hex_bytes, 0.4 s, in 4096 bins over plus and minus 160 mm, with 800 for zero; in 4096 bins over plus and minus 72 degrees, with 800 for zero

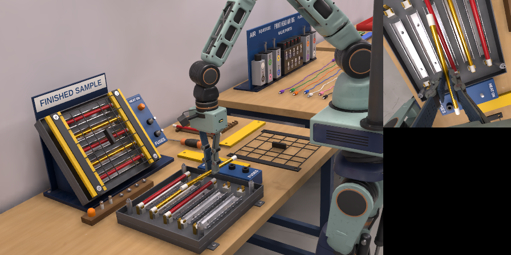R 10 605 1253, 1 100 0, -72 0 69, 11. Base. Camera 714, -3 36 93, 100 8 0

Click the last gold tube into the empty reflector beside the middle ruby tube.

AE666192280580275FFFF800800800
